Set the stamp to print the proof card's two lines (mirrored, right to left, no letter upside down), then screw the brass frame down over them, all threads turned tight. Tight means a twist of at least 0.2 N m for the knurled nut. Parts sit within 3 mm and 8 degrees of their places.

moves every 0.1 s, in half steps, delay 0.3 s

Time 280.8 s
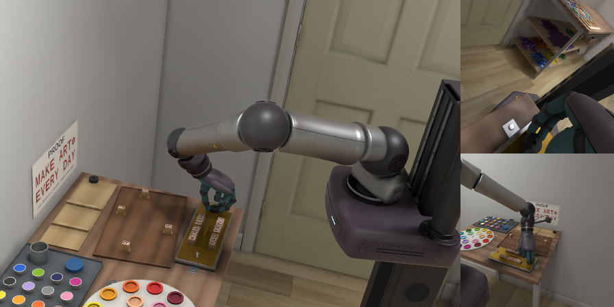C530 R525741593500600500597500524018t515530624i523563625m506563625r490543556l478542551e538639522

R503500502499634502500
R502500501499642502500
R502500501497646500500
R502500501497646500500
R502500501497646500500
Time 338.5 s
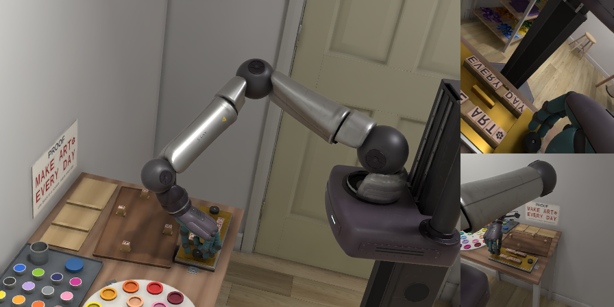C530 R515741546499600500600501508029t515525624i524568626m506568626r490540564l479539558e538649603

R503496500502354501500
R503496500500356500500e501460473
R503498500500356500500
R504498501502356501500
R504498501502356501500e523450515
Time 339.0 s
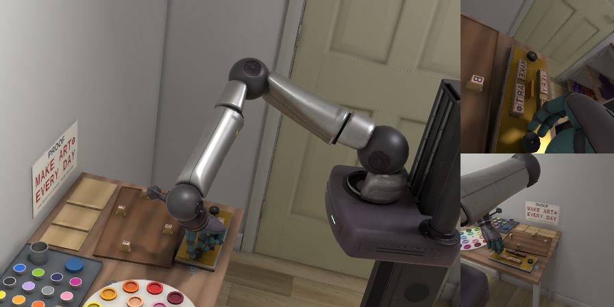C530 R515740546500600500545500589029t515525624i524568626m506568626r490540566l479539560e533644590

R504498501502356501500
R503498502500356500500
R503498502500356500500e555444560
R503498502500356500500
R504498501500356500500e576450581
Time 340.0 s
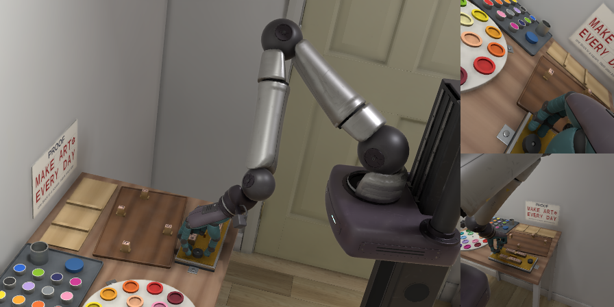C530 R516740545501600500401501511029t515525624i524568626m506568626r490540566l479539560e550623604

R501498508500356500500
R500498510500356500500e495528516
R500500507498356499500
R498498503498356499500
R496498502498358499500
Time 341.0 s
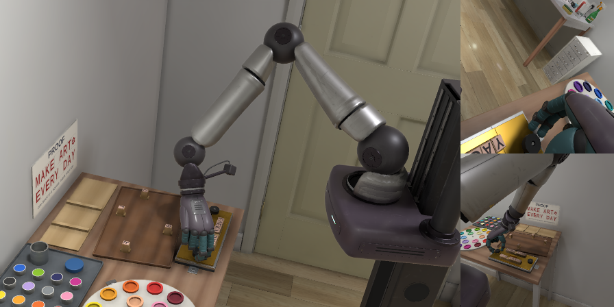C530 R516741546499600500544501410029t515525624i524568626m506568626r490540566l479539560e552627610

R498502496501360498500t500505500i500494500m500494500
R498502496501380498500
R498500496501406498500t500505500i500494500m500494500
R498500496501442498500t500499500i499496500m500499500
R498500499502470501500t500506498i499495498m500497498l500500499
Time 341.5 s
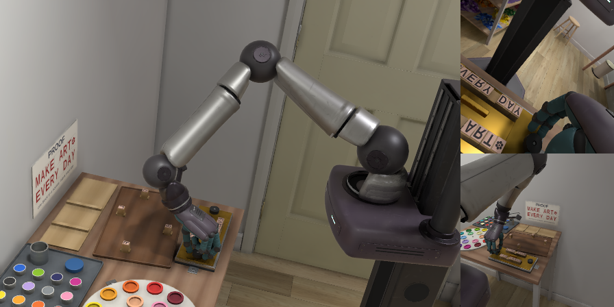C530 R516741546499600500598501481026t515526624i524567626m506567626r490540566l479539560e539635595

Rt500513496i498492497m500494497r500500497l501500497
Rt501517495i498490496m500492496
Rm500492497r500500497l501501497
Rr500500497l501500497
R500498500500514500500r500500497l500500498
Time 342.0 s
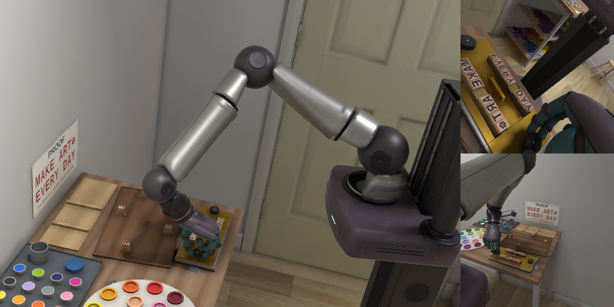C530 R516742546500600500597500524019t516530624i524563626m506563625r490540564l479539558e535635586

R500498500500534500500r500500497l500500498
R500498500499568502500
R500498500499602502500r500501497l500501498
R500498503499626502500
R500498503498640499500
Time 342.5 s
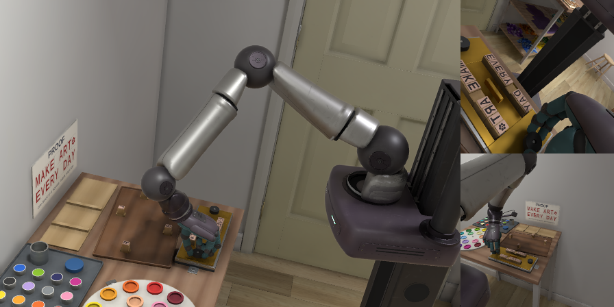C530 R516742546500600501598500518018t515530624i524563625m506563625r490540560l479539554e535635587

R500498503498644499500r499501499l500501499
R502498501497646500500
R502498501499646502500
R502498501499646502500r500501499l500501499
R502498501500646500500
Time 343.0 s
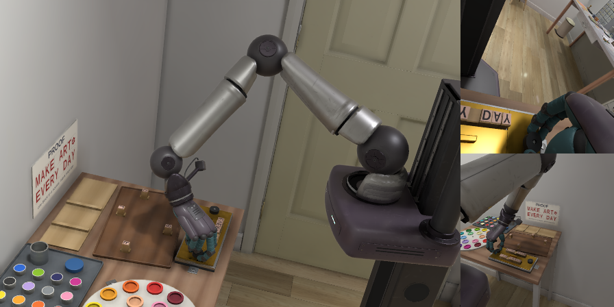C530 R516742546500600501581500441018t515530624i524563625m506562625r490541557l479541552e543633601

R502498501500646500500
R502498501499646502500t501514496m500493497r500501499
R503498500499644502500t501516495
R503498500499644502500t502516495
R503498500499644502500e483498482
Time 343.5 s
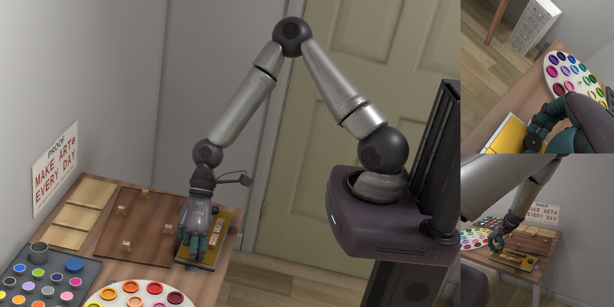C530 R516742546501600501481501402018t515529624i524563625m506562625r490542556l478542551e557624613

R503498500502644501500e460516470
R504498501502644501500
R504498501503644500500
R504498498503644500500e414548424
R504498498503644500500
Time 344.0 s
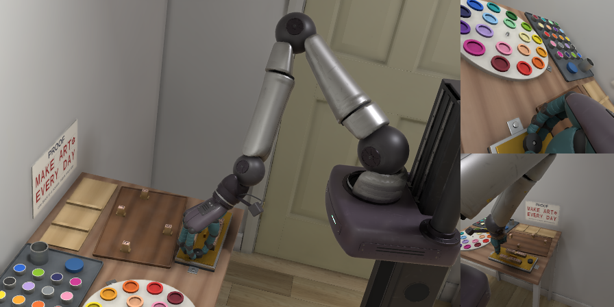C530 R516742546500600499410500456018t514529624i524562625m506562625r490543556l478542551e558620612

R504498498503644500500e422560420
R502498497503644500500
R502498497503644500500e444566442
R502498497503644500500
R502498497500644500500
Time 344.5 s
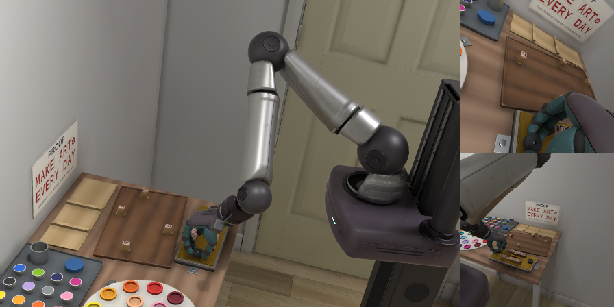C530 R516742546500600499415501553018t515529624i524562625m506562625r490543556l478542551e543630598

R501498496500644500500e477558485
R501498496500644500500
R500498497500642500500
R500498497498642499500
R500498500498644499500e510540546
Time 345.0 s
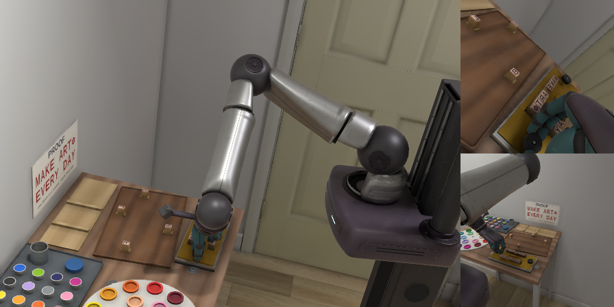C530 R516742546499600500511500599018t514530624i524563625m506562625r490543556l478542551e534642590

R500498500498644499500
R500498500500644500500t503513497i498491498m500493498
R500498500500644500500t503511497i499492498m500494498e538522579
R499498502500644500500t502510498m500495498
R500498503499644502500
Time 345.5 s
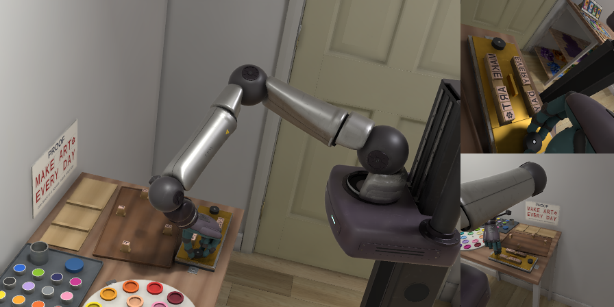C530 R516742546500600500585500552018t515530624i524563625m506562625r490543556l478542551e534651595

R500498503499632502500t500505499i499496499m500497499
R500498503500612500500t500500499i499500500m500499500
R500498503498578499500t500498500i499502500m500502500e547498556
R502498501500544500500t501496500i500504500m500504500
R502498501499518502500t501496500i500504500m500504500
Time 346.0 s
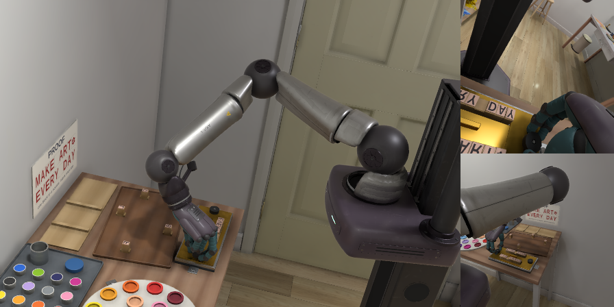C530 R516742546500600501586500449019t515529624i525563626m506563625r490543556l478542551e544653612

Rt500498500
Rm500502500r500498504l500498503
Rl500499503
Rt499500500r500498507l501498505
Ri499500499l501500503
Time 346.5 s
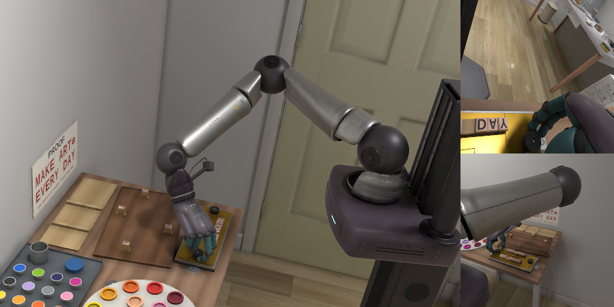C530 R515742546500600500569500428028t516525624i524569626m506568626r490543556l478542551e550652619

R503500500r500500504l500500503
R504500501r500500502l500500502
Rr500500502
R504500501r500500502l500500501
R503500500l500500501
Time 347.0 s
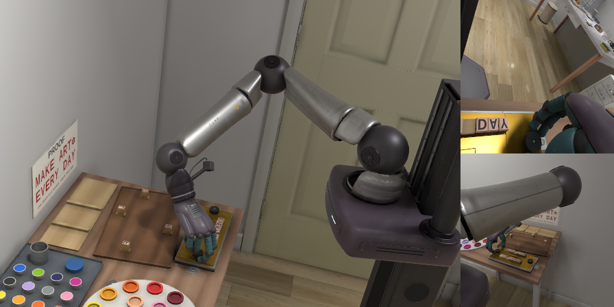C530 R515742546500600500569500428029t515525624i523569625m506569626r490540564l478540557e550652619

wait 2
R501498498500478500500l501499501
R501498498500450500500
R501496498500412500500
R501496498500384500500
R500494497500364500500
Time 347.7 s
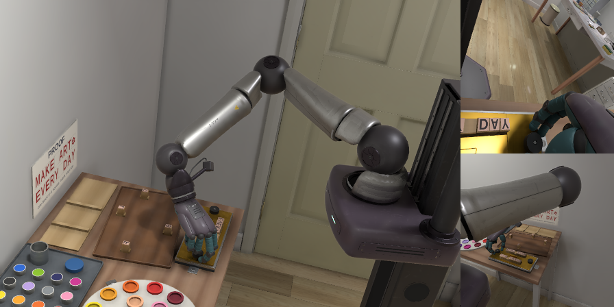C530 R516742546500600500573500432029t515525624i523569625m506569626r490540566l478539559e550652619

R500492497503356500500
R501492498503354500500e451486409
R501492498503354500500e462484421
R501494498501354498500
R501496498500352500500
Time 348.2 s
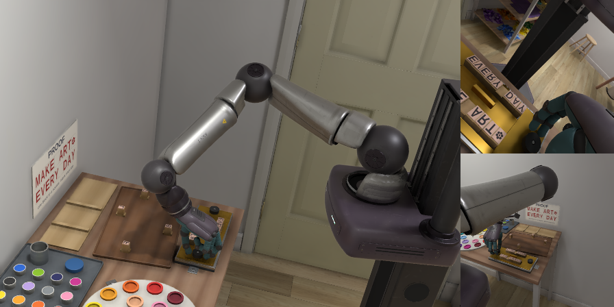C530 R516741546500600499600500499029t515525624i523569625m506569626r490540566l479539559e539653604

R501496498502352501500
R503496500502352501500
R503496500502354501500e509452489
R504498501500354500500
R504498501500354500500
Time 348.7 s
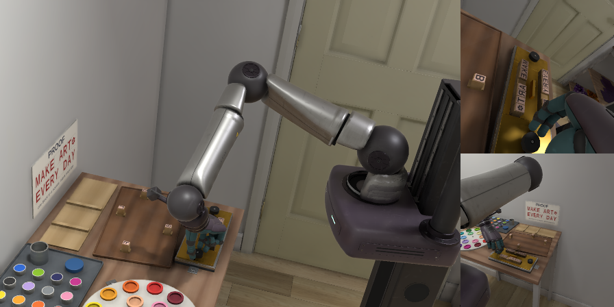C530 R516741546500600500543500590029t515525624i523569625m506569626r490540566l479539559e533647591

R504498501500354500500e536444538
R504498501502354501500
R504498501502354501500e559442568
R503498502502354501500
R503498502500354500500e584444584
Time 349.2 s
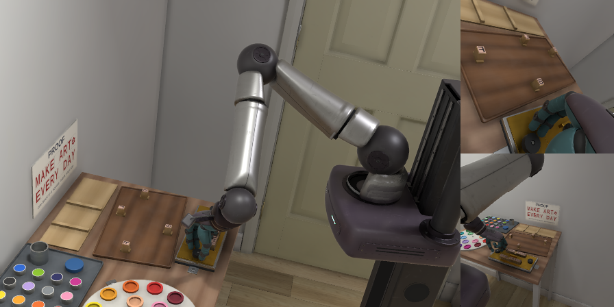C530 R516740546500600500444500583029t515525624i523569625m506569626r490540566l479539559e537636593

R503498502500354500500
R503498502499352502500
R502498504499352502500
R504498505499352502500
R502498507500354500500
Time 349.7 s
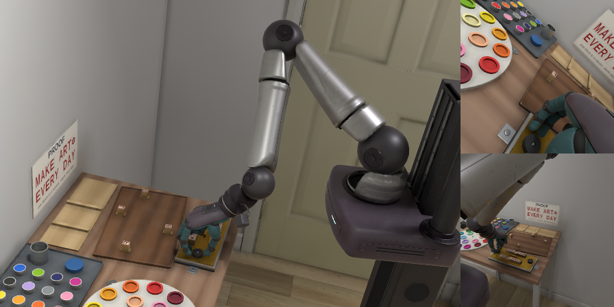C530 R516740545500600501400500495029t515525624i523569625m506569626r490540566l479539559e551624606

R501498508500354500500e504506508
R500498507500354497500
R498498506498354499500
R496500505498354499500
R498502503498354499500
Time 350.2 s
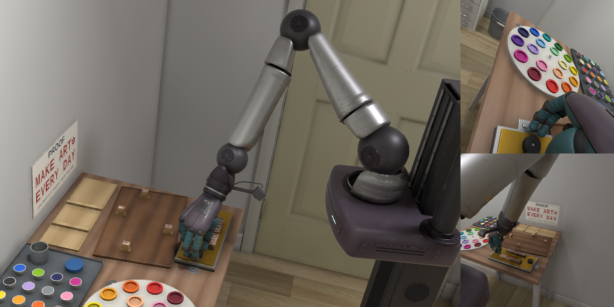C530 R516740545499600501445500416029t515525624i523569625m506569626r490540566l479539559e561619613

R496502502501354498500
R496502499501354498500
R496502499501356498500
R497502498501360498500t500504500i500496500m500494499
R497502498501378498500
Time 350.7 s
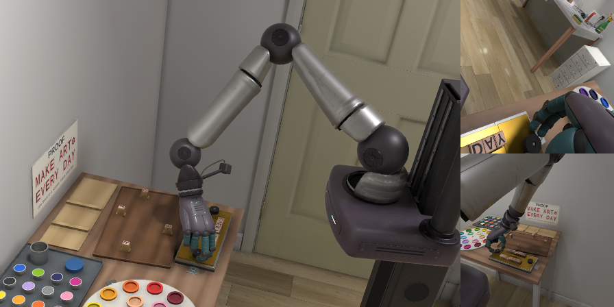C530 R516741546499600500553500415029t515525624i523569625m506569626r490540566l479539559e550627608

R496502495501402498500t500504500i500496500m500495499
R496500495501440498500t500499500i500496500m501498500
R498500496500470500500i500496500m501501500
Ri500496500
Rt500512497i499496498m499495498r500500499l500500499
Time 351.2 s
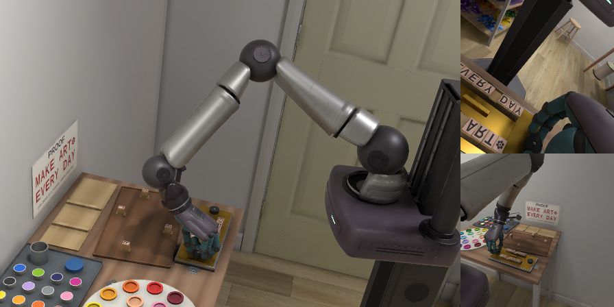C530 R516742546500600500599500487022t516528624i523564625m506564625r490540566l479539559e538633593

Rt502525492i498490496m499488495r500500497l500500497
Rt503533487i498484494m499484493l501500497
Rr500500497
R503498500500504500500t503526490i498485495m500487495r500500497l501501498
R503498500500522500500t502520493i497488496m500490496l500500498
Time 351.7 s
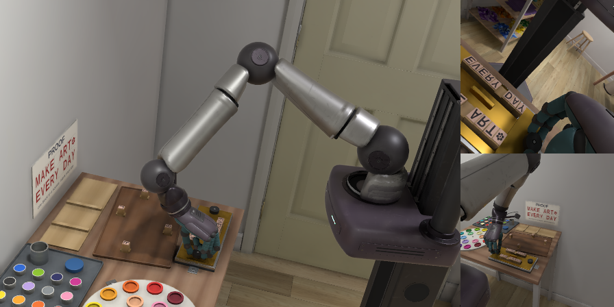C530 R515742546500600500600500495018t515530624i523563625m506563625r490540564l479539557e537634590

R502498501500546500500r500500497l500500498
R502500501500582500500l500500498
R502500501500610500500t503521493r500501497l500501498
R502498501500628500500
R502498501499636502500t503523492m499489496r500501498l500501498
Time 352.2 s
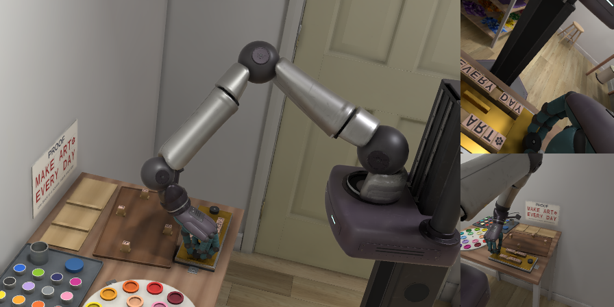C530 R516742546500600500599500485018t515530624i524563625m507563625r490540561l479539554e537634591

R503498502499638502500t503526490i498486495m499488495
R503498502499640502500t503529488i498484495m499486494r499501498l500501499
R503498502500640500500t503531487i498484494
R503498500500640500500r500501499
R503498500499638502500t504531487r500501499
